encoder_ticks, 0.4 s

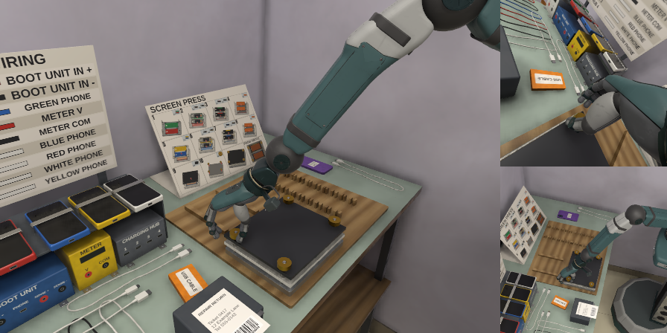R joints -36 59 89 -5 -2, 572 391 82, 2 -1 -100, 79 61 0, 39, tips 24 21 124, 24 74 125, 6 74 125. Torso joints 742. Base. Camera 83 735 563, 68 -57 -46, -63 -77 1
1637,2716,3062,1990,2027,39,24,21,124,24,74,125,6,74,125,742,0,0,2048

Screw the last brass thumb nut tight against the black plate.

1634,2694,3088,1986,2026,37,18,22,124,24,74,125,6,74,125,742,0,0,2048
